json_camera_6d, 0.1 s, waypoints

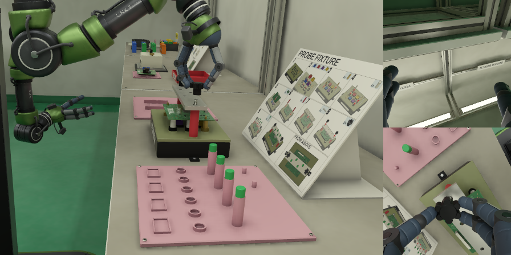R 16 -107 895, -6 96 28, -93 -16 34, 28, tips 0 -23 145, 12 23 147, -12 22 147. L -414 -91 1474, 88 -36 32, -46 -40 79, 126, tips 0 75 145, 12 -74 147, -12 -74 147. Base. Camera 325, 6 -96 -28
{"right": {"position": [0.016, -0.107, 0.895], "rotation": [-0.369, 0.237, -0.899, -0.927, -0.158, 0.339], "gripper": 0.028, "thumb": [0.000, -0.023, 0.145], "index": [0.012, 0.023, 0.147], "middle": [-0.012, 0.022, 0.147]}, "left": {"position": [-0.414, -0.091, 1.474], "rotation": [0.152, 0.843, 0.517, -0.457, -0.404, 0.793], "gripper": 0.126, "thumb": [0.000, 0.075, 0.145], "index": [0.012, -0.074, 0.147], "middle": [-0.012, -0.074, 0.147]}, "base": [0.000, 0.000, 0.000]}

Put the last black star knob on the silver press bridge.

{"right": {"position": [0.014, -0.109, 0.899], "rotation": [-0.371, 0.243, -0.896, -0.926, -0.164, 0.339], "gripper": 0.014, "thumb": [0.000, -0.015, 0.143], "index": [0.012, 0.016, 0.145], "middle": [-0.012, 0.015, 0.145]}, "left": {"position": [-0.414, -0.091, 1.473], "rotation": [0.151, 0.843, 0.517, -0.457, -0.404, 0.792], "gripper": 0.126, "thumb": [0.000, 0.075, 0.145], "index": [0.012, -0.074, 0.147], "middle": [-0.012, -0.074, 0.147]}, "base": [0.000, 0.000, 0.000]}
